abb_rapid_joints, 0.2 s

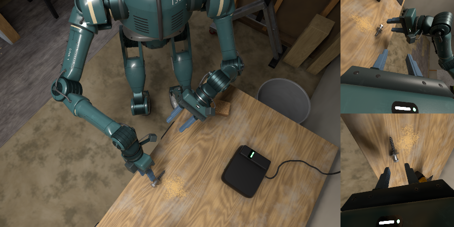R joints 58 30 -58 84 -130 70 -91, 616 -128 86, 47 22 -85, 57 66 49, 40. L joints 32 15 -26 116 -128 82 25, 474 3 195, 38 -72 -58, -53 -68 50, 50. Torso joints 287. Camera 739 -71 954, -38 7 -92, 17 99 1
T_ROB_R: MoveAbsJ [57.8,29.6,-58.3,83.9,-130.0,70.1,-91.1], vmax, fine, tool0;
T_ROB_R: g_MoveTo 40.1;
T_ROB_L: MoveAbsJ [31.9,14.8,-25.9,116.3,-128.0,81.8,24.9], vmax, fine, tool0;
T_ROB_L: g_MoveTo 49.9;
Set_torso [287.1];

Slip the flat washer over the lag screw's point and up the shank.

T_ROB_R: MoveAbsJ [58.9,34.0,-56.9,93.9,-128.0,76.0,-87.1], vmax, fine, tool0;
